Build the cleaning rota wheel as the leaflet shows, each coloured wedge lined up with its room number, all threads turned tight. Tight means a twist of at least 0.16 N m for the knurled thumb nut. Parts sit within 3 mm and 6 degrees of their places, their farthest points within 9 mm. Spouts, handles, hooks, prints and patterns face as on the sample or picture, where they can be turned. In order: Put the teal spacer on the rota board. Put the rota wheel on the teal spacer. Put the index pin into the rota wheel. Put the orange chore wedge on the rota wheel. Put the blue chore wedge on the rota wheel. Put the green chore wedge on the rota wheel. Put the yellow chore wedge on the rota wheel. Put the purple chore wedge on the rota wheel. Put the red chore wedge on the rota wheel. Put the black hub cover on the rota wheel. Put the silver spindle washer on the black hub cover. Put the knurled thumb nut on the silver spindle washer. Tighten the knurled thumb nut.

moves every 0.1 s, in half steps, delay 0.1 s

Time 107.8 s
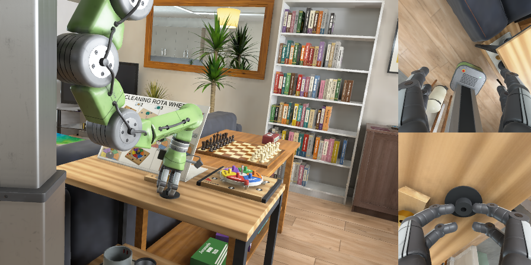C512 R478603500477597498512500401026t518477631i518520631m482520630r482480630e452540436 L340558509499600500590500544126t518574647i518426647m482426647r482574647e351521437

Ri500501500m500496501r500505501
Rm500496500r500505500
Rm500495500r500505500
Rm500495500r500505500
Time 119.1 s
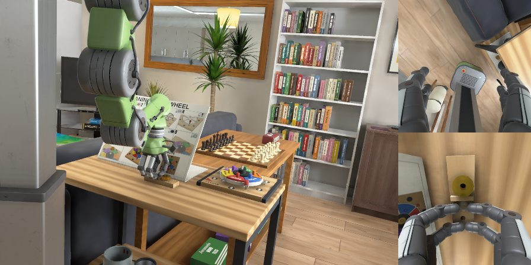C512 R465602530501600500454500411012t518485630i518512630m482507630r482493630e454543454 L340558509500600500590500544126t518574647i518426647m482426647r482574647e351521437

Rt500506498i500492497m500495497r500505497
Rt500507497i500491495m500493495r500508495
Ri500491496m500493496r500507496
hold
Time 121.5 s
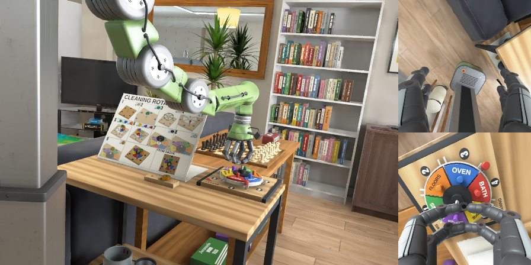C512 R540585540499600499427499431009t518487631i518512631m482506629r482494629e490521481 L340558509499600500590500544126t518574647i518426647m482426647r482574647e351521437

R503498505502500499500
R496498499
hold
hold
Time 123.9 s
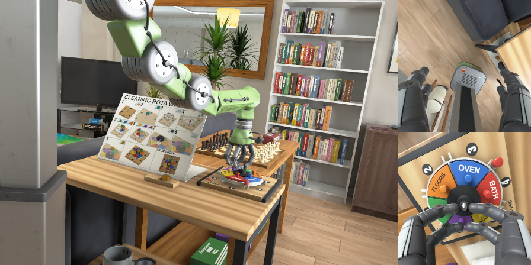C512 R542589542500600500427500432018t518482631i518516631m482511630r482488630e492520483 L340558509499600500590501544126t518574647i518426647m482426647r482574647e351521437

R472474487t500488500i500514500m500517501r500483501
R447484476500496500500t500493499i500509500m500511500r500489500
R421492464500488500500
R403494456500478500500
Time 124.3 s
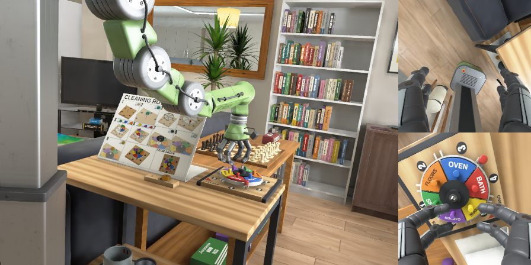C512 R535585539500600500429500430045t518469631i518530631m482530631r482470631e487523480 L340558509499600500590501544126t518574647i518426647m482426647r482574647e351521437

R391498452498470499500
R387498453498468501500
R384500454499468502500
R383502458499468502500
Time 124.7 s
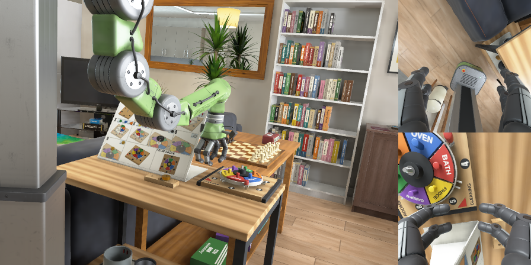C512 R512584530501600501444501417046t518469631i518531631m482531631r482469631e472533467 L340558509499600500590501544126t518574647i518426647m482426647r482574647e351521437

R383502467498468501500
R382500475498468501500
R389504487499470502500
R399510496499472502500
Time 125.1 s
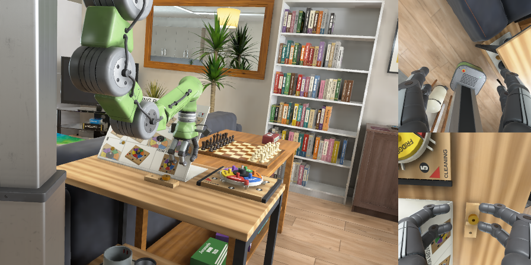C512 R488585524501600500464501407046t518469631i518531631m482531631r482469631e460537455 L340558509499600500590501544126t518574647i518426647m482426647r482574647e351521437

R420526503499478502500
R441540501499484502500
R466544500499492502500
R485538500
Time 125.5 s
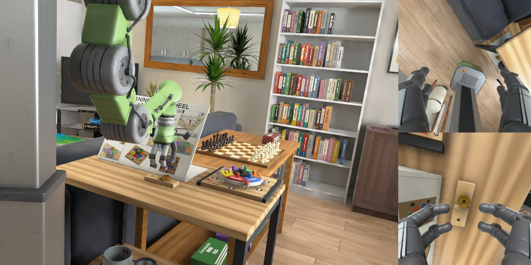C512 R473591525500600500478500403046t518469631i518531631m482531631r482469631e455539451 L340558509499600500590500544126t518574647i518426647m482426647r482574647e351521437

R496522499502498501500
hold
hold
hold
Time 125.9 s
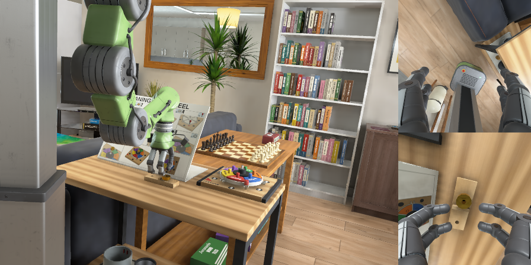C512 R472595525500600500479500402046t518469631i518531631m482531631r482469631e454541450 L340558509499600500590500544126t518574647i518426647m482426647r482574647e351521437

R501510496t500503500i500495500m500495500r500505500
R505520497500498500500
R505526497t500505500i500495500m500495500r500505500
R502524499t500505500i500495500m500495500r500505500
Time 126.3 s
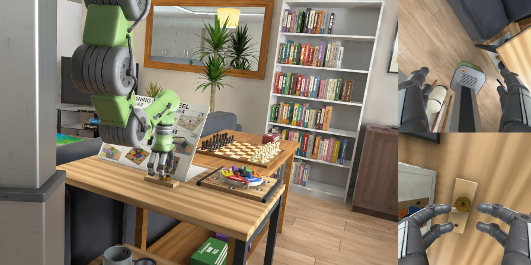C512 R473598525500600500480500402040t518471631i518527631m482527631r482473631e455541450 L340558509499600500590500544126t518574647i518426647m482426647r482574647e351521437

R501516498i500495500m500495500r500505500
R501506498500500500500t500503500i500495500m500495500r500505500
Rt500502500i500495500m500495500r500505500
Rt500503500i500495500m500495500r500505500
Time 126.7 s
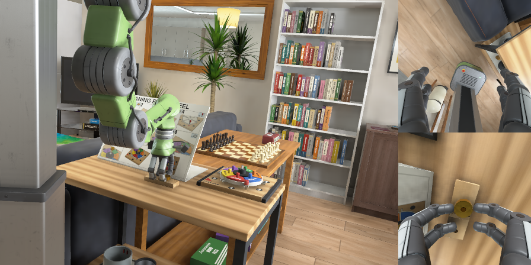C512 R473601525500600500480500402030t518476631i518522631m482522631r482478631e455542450 L340558509499600500590500544126t518574647i518426647m482426647r482574647e351521437

Rt500503500i500495500m500495500r500505500
Rt500501500i500495500m500495500r500505500
Rt500499499i500500499m500495500r500505500
Rm500495500r500505500
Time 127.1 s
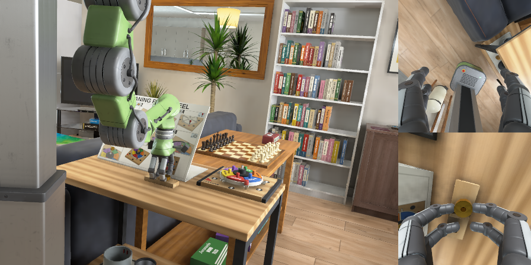C512 R473601525500600500480500402025t518477631i518519631m482516631r482484631e455542450 L340558509499600500590500544126t518574647i518426647m482426647r482574647e351521437

Ri500501499m500495500r500505500
Rm500495500r500505500
Rm500495500r500505500
Rm500495500r500505500
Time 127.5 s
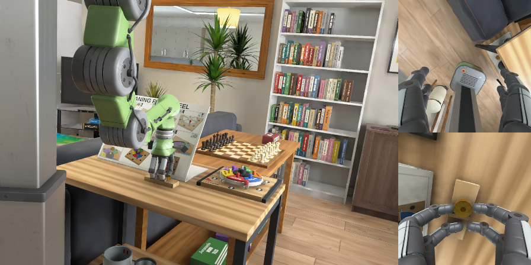C512 R473601525500600500480500402027t518476630i518520631m482510631r482490631e455542450 L340558509499600500590500544126t518574647i518426647m482426647r482574647e351521437

Rm500495500r500505500
Rt500506499i500497498m500498498r500503498
Rt500510498i500491496m500493495r500507495
Rt500513495i500485493m500488491r500512491
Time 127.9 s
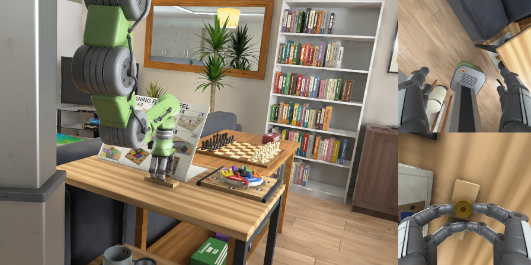C512 R473601525500600500480500402025t518479630i518519630m482507630r482494630e455542450 L340558509499600500590500544126t518574647i518426647m482426647r482574647e351521437

R501494498t500511495i500484492m500487491r500513491
R502482499t500512494i500482491m500486491r500514491
R509468498500498500500i500482492
R532460497500490500500
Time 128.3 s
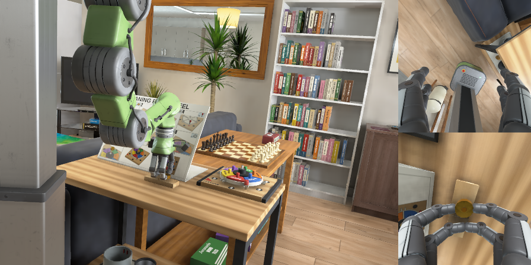C512 R473599525500600500480500402022t518481631i518519630m482506629r482494629e455542450 L340558509499600500590500544126t518574647i518426647m482426647r482574647e351521437

R561460498500476500500i500483492
R590466498500452500500
R609472498500432500500
R618478496500420500500
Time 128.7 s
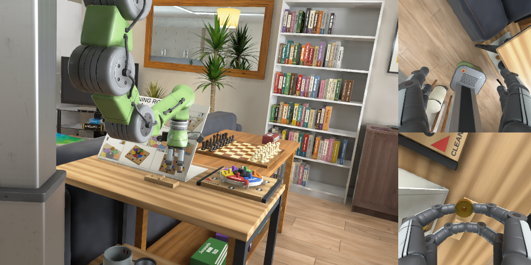C512 R488591524500600500504500400022t518481631i518519630m482506629r482494629e458539453 L340558509500600500590500544126t518574647i518426647m482426647r482574647e351521437

R620482497501416498500
R620482503501416498500
R620482509501416498500
R618482517501416498500
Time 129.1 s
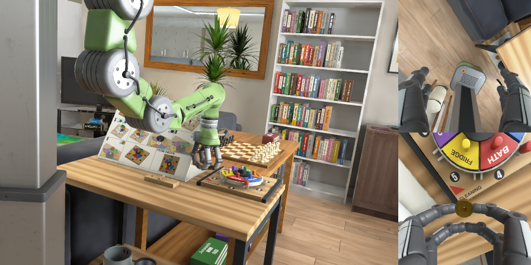C512 R513588525499600500559500419022t518481631i518519630m482506629r482494629e468533460 L340558509500600500590500544126t518574647i518426647m482426647r482574647e351521437

R613482526501418498500
R605482534501430498500
R590486535502444499500
R567490529502466499500
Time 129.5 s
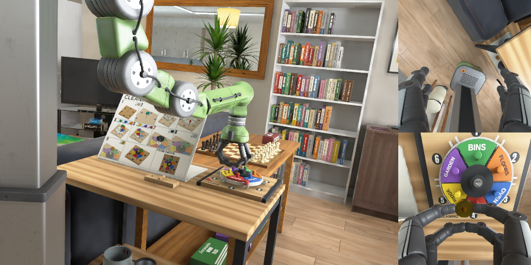C512 R536585530499600499592501460022t518481631i518519630m482506629r482494629e483524471 L340558509499600500590500544126t518574647i518426647m482426647r482574647e351521437

R542494519
R518496510501496496500
hold
hold
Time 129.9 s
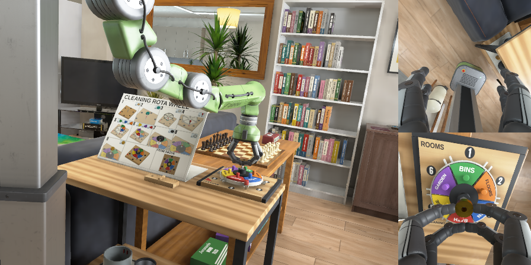C512 R544584534500600500596500471022t518481631i518519630m482506629r482494629e491517478 L340558509499600500590501544126t518574647i518426647m482426647r482574647e351521437

hold
R498498499
hold
R498500499
R496504499
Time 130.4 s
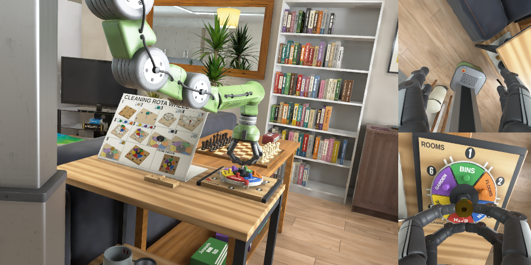C512 R544584534500600500596500471022t518481631i518519630m482506629r482494629e491518478 L340558509499600500590501544126t518574647i518426647m482426647r482574647e351521437

R496508499
R498508499
R498506499
R499504498
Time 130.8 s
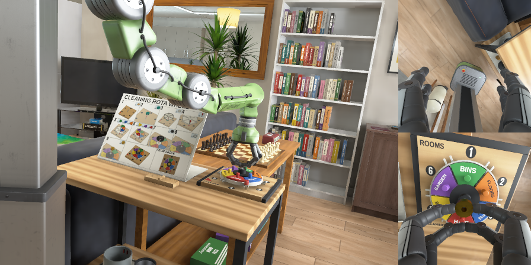C512 R544586534500600500596500471022t518481631i518519630m482506629r482494629e491518478 L340558509499600500590500544126t518574647i518426647m482426647r482574647e351521437

R499504498
R499506498
hold
R499500498
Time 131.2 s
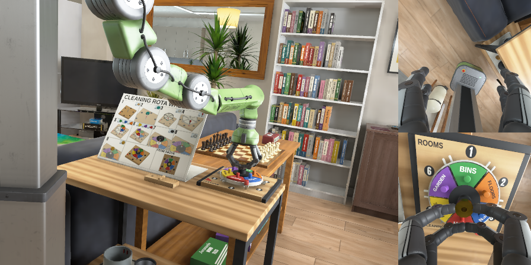C512 R544588534500600500596500471022t518481631i518519630m482506629r482494629e491519478 L340558509499600500590501544126t518574647i518426647m482426647r482574647e351521437

hold
hold
R494500498500524500500
R491500502500550500500
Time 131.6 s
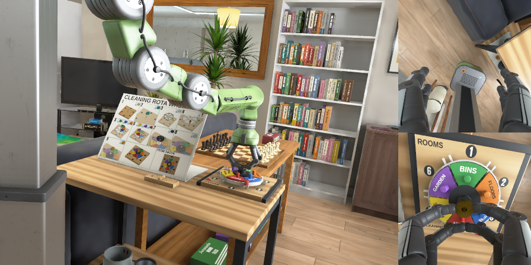C512 R544588534500600500595500469022t518481630i518519630m482506629r482494629e491519478 L340558509499600500590500544126t518574647i518426647m482426647r482574647e351521437

R488500507500582500500
R484500510500608500500
R486500512500622500500
R489500515500622500500
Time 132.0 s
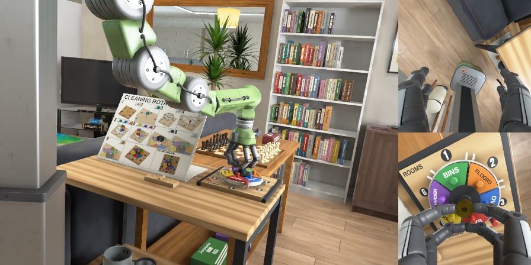C512 R541588536500600500558500419022t518481630i518519630m482506629r482494629e490520478 L340558509499600500590500544126t518574647i518426647m482426647r482574647e351521437

R495500517499622502500
R499500518499622502500i500483493
R503500518500622500500
R506500516500622500500
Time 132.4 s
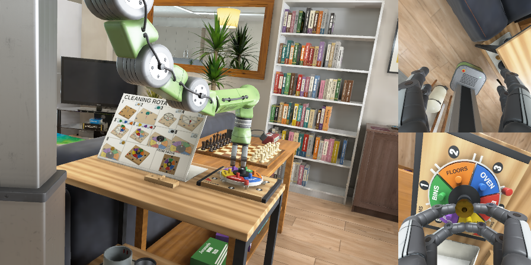C512 R541588540500600500475500403022t518481630i518519631m482506629r482494629e490521481 L340558509499600500590500544126t518574647i518426647m482426647r482574647e351521437

R511500514500622500500
R514500510500622500500
R515500507500622500500
R518500503500622500500
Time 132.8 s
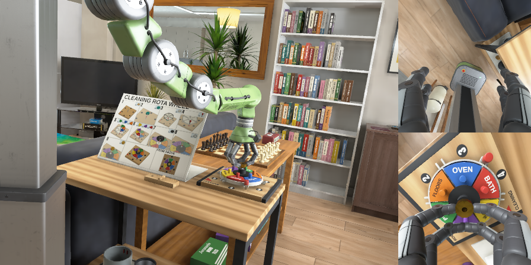C512 R543588543500600500410500457022t518481630i518519631m482506629r482494629e493519484 L340558509499600500590500544126t518574647i518426647m482426647r482574647e351521437

R517500499500622500500
R518500495500622500500
R517500493500622500500
R514500488500622500500
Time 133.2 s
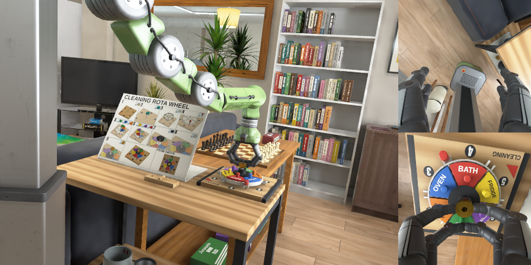C512 R547588543499600500409499541022t518481630i518519631m482506629r482494629e496517485 L340558509499600500590500544126t518574647i518426647m482426647r482574647e351521437

R511500485501622498500
R510500482501622498500
R504500480500624500500
R500500479500624500500
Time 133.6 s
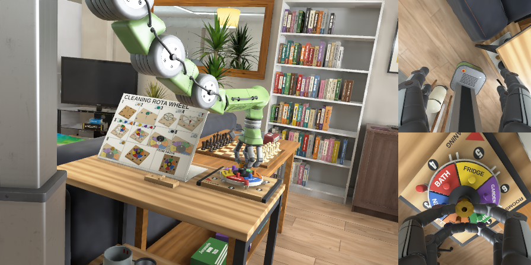C512 R550588540500600501473499596022t518481630i518519631m482506629r482494629e497518484 L340558509499600500590500544126t518574647i518426647m482426647r482574647e351521437

R496500480500622500500
R493500481500622500500
R489500482498624499500
R486500485498616499500
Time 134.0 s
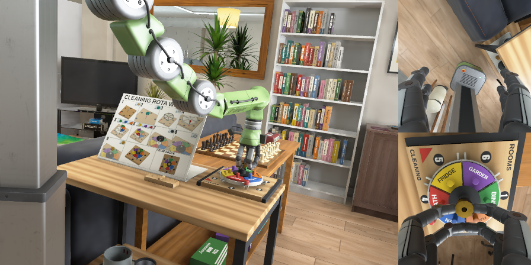C512 R549588536500600501556499583022t518481630i518519631m482506629r482494629e495522480 L340558509499600500590500544126t518574647i518426647m482426647r482574647e351521437

R490500491500574500500
R495500496500528500500
hold
hold
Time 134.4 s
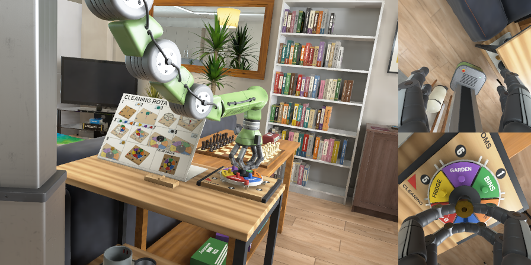C512 R547588535500600501586500550022t518481630i518519631m482506629r482494629e493525479 L340558509499600500590500544126t518574647i518426647m482426647r482574647e351521437

Rt500509496i500487494m500489494r500511494
Rt500503498i500495498m500496498r500504498
Rt500499500i500500501m500501500r500499500
R498502501500498500500t500499500i500501500
R495502503t500499500i500502500m500502500r500498500
R492500506t500498500i500503500m500502500r500498500
R491496508500496500500t500495500i500506500m500507500r500493500
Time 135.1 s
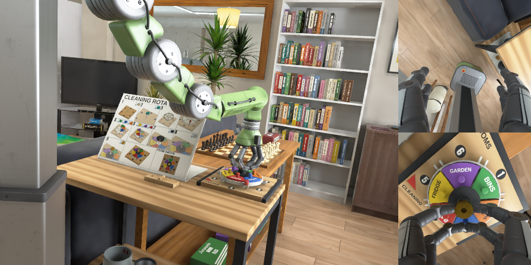C512 R547589535500600501586500551026t518479631i518520631m482508630r482493630e494525479 L340558509499600500590501544126t518574647i518426647m482426647r482574647e351521437

R491496510500492500500t500492500i500508499m500515500r500485500
R493496510500478500500t500497500i500504499
R493496508500458500500t500501500i500500499m500510501r500490501
R494496505501424498500t500504500i500497500
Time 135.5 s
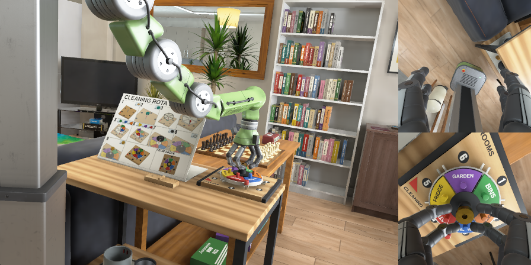C512 R546589537500600500582500557039t518472631i518527631m482519630r482481630e493524480 L340558509499600500590501544126t518574647i518426647m482426647r482574647e351521437

R495498503500394500500i500497500
R496498501500380500500r500499500
R498496499502378501500
R499498498502376501500
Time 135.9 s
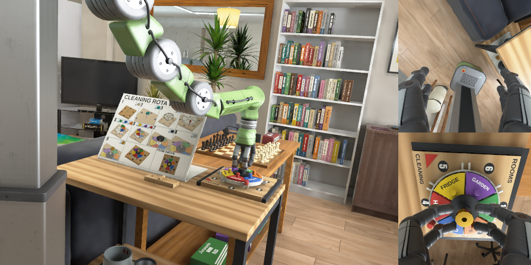C512 R545588539500600500529500596032t518476631i518524630m482523631r482477631e493523481 L340558509499600500590501544126t518574647i518426647m482426647r482574647e351521437

R501496498500376500500
R499498498500378500500
R496498499500378500500
R496498499500376500500
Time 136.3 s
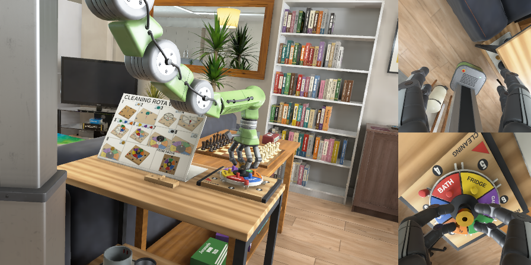C512 R545588539499600500444499583032t518476631i518524630m482523631r482477631e493522481 L340558509499600500590501544126t518574647i518426647m482426647r482574647e351521437

R498498499500376500500
R499496498502376501500
R499496498502376501500
R497498497500378500500
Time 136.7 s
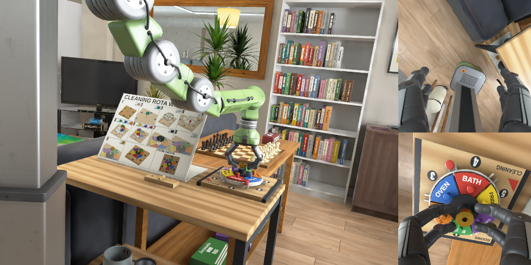C512 R545588539499600500400499509032t518476631i518524630m482523631r482477631e494521482 L340558509499600500590501544126t518574647i518426647m482426647r482574647e351521437

R497498497501376498500
R497498497500376500500
R499498498500376500500
R498496499502378501500
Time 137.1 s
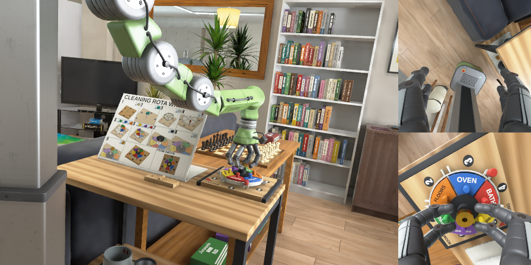C512 R545589539500600499430499429032t518476631i518524630m482523631r482477631e493520482 L340558509499600500590501544126t518574647i518426647m482426647r482574647e351521437

R499498498502376501500
R499498498500376500500
R497498497500376500500
R497496497502378501500
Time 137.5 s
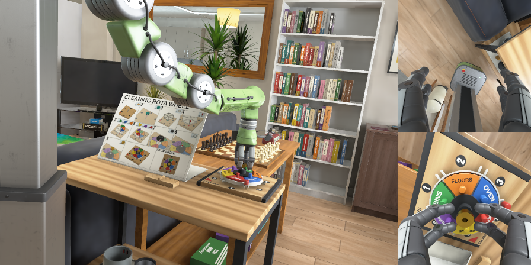C512 R545589539500600499511499401032t518476631i518524630m482523631r482477631e494518482 L340558509499600500590501544126t518574647i518426647m482426647r482574647e351521437

R499498498502378501500
R499498498502376501500
R499498498500384500500
R499498496500424500500
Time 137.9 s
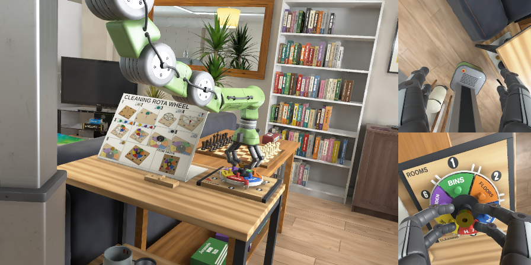C512 R545588539500600500583500445032t518476631i518524630m482523631r482477631e493516482 L340558509499600500590501544126t518574647i518426647m482426647r482574647e351521437

R499496498
hold
hold
hold
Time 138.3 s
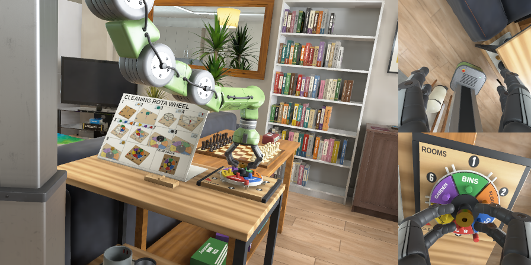C512 R545588538500600500597500475032t518476631i518524630m482523631r482477631e493515482 L340558509499600500590501544126t518574647i518426647m482426647r482574647e351521437

hold
hold
R496496499
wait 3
Rt500506500i500495500m500494500r500506500
R501496496501502498500t500511500i500489500m500489500r500511500
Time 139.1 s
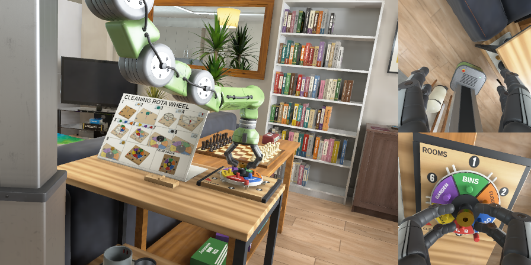C512 R545588539500600500597500475032t518476631i518524630m482523631r482477631e493515482 L340558509499600500590501544126t518574647i518426647m482426647r482574647e351521437

Rt500511500i500488500m500488500r500512500
R499498498500504500500t500508500i500493500m500495500r500505500
R499498498500504500500t500500499i500495500m500496500r500504500
R499498498500506500500t500495500i500499500m500499500r500501500
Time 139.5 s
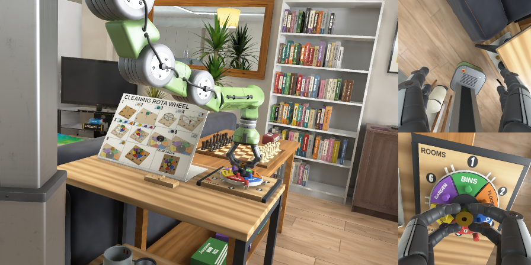C512 R545588538500600500596500474010t519487631i518513631m482513631r482487631e493516482 L340558509499600500590501544126t518574647i518426647m482426647r482574647e351521437

R499498498500508500500t500500497i500493496m500492496r500508496
R499498498500510500500t500506496i500489493m500487493r500512493
R498496499500520500500t500508496i500488493m500487493r500513493
R498494499500538500500
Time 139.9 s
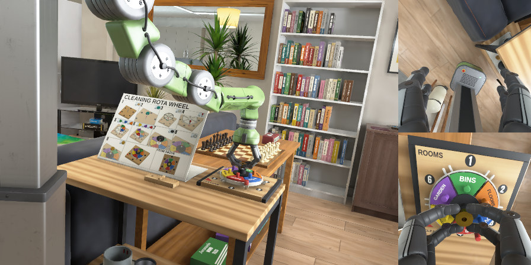C512 R545588538500600499595500468006t518487629i518509629m482508629r482492629e493516482 L340558509499600500590501544126t518574647i518426647m482426647r482574647e351521437

R498494499501570498500
R498494499501602498500t500505499i500492496m500493497r500508496
R498494499501618498500t500503500i500495498m500495498r500506497
R498494499500622500500t500502500i500497498m500497499r500504498
